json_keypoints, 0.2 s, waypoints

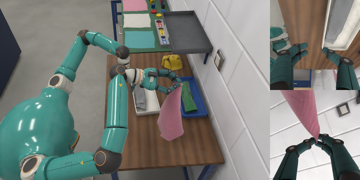R 641 -1 442, 95 1 -30, 9 94 32, 0, tips 0 -6 143, 12 7 145, -12 6 145. L 439 257 137, 4 -24 -97, 100 6 3, 40, tips 0 29 145, 12 -28 147, -12 -28 147. Base. Camera 449 -577 1045, 3 68 -74, 100 -6 -1
{"right": {"points": [526.5, -1.6, 478.0, 640.0, -10.0, 438.8, 641.8, 8.9, 445.1], "thumb": [0.0, -6.1, 143.1], "index": [11.5, 7.4, 145.4], "middle": [-11.5, 6.2, 145.0]}, "left": {"points": [434.1, 286.6, 253.7, 468.6, 259.1, 138.2, 408.9, 255.6, 136.7], "thumb": [0.0, 29.0, 145.5], "index": [11.5, -27.9, 146.7], "middle": [-11.5, -27.8, 146.9]}, "base": [0.0, 0.0, 0.000]}

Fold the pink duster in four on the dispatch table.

{"right": {"points": [516.3, -4.9, 480.2, 629.8, -13.5, 440.8, 631.7, 5.4, 447.1], "thumb": [0.0, -1.4, 141.1], "index": [11.5, 2.4, 143.3], "middle": [-11.5, 2.5, 143.2]}, "left": {"points": [446.5, 292.1, 259.8, 483.3, 249.9, 149.8, 425.8, 244.3, 147.9], "thumb": [0.0, 28.0, 145.5], "index": [11.5, -26.9, 146.7], "middle": [-11.5, -26.8, 146.9]}, "base": [0.0, -0.1, 0.000]}
